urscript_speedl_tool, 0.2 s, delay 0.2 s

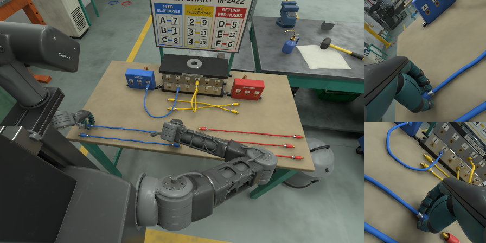R -41 816 496, 7 100 1, 13 -2 99, 15, tips 14 28 125, 24 58 126, 6 58 126, -10 40 66. L -521 817 557, -7 100 2, -13 1 -99, 15, tips 14 -28 125, 24 -58 125, 6 -58 126, -10 -40 66. Base. Camera 1652, 0 82 58, 100 0 0

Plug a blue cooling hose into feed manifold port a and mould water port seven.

speedl(in_tool([0.000, 0.000, 0.000, 0.00, 0.00, 0.00]), a=5) # right
rq_move(255) # right
set_thumb([0.003, 0.041, -0.007]) # right
set_index([-0.003, 0.004, -0.005]) # right
set_middle([0.000, -0.030, -0.005]) # right
set_ring([0.000, 0.000, 0.000]) # right
speedl(in_tool([0.000, 0.000, 0.000, 0.00, 0.00, 0.00]), a=5) # left
rq_move(254) # left
set_thumb([0.003, -0.022, -0.003]) # left
set_index([0.000, 0.000, 0.000]) # left
set_middle([0.000, 0.021, -0.003]) # left
set_ring([0.000, 0.000, -0.005]) # left
set_base([0.000, 0.000, 0.00])
